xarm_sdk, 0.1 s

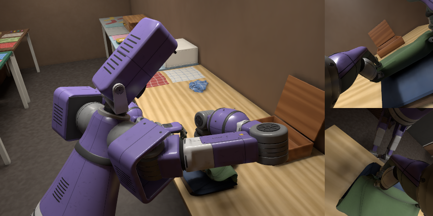R 371 -151 98, 39 -17 -91, -83 37 -43, 2, tips 14 32 125, 21 49 125, 3 49 126, -12 48 122. L 450 33 98, 43 -19 -88, -81 36 -47, 3, tips 17 -35 124, 24 -54 126, 5 -52 127, -12 -48 122. Base. Camera -264 -613 820, 59 64 -49, 71 -70 -5
right.set_servo_cartesian([370.8, -151.3, 98.5, -154.8, 0.0, -113.9])
right.set_gripper_position(20)
right.move_thumb(14.3, 31.7, 124.8)
right.move_index(21.0, 49.0, 125.2)
right.move_middle(2.7, 49.0, 125.9)
right.move_ring(-12.4, 48.4, 122.3)
left.set_servo_cartesian([450.3, 33.0, 98.0, -151.8, -0.2, -113.9])
left.set_gripper_position(28)
left.move_thumb(16.7, -34.7, 124.5)
left.move_index(23.6, -54.2, 126.1)
left.move_middle(4.5, -51.7, 126.6)
left.move_ring(-12.5, -48.3, 122.5)
base.move(0.0, 0.0, 0.0)

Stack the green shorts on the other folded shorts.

right.set_servo_cartesian([349.6, -142.2, 78.7, -155.0, 0.0, -113.8])
right.set_gripper_position(2)
right.move_thumb(18.6, 67.9, 108.7)
right.move_index(18.7, 28.7, 114.7)
right.move_middle(4.8, 39.0, 120.2)
right.move_ring(-12.6, 46.5, 122.1)
left.set_servo_cartesian([429.5, 41.8, 77.3, -150.9, -0.1, -113.9])
left.set_gripper_position(2)
left.move_thumb(19.4, -68.0, 108.4)
left.move_index(18.9, -33.4, 116.2)
left.move_middle(4.9, -39.5, 120.2)
left.move_ring(-12.1, -46.6, 121.7)
base.move(0.1, 0.1, 0.0)
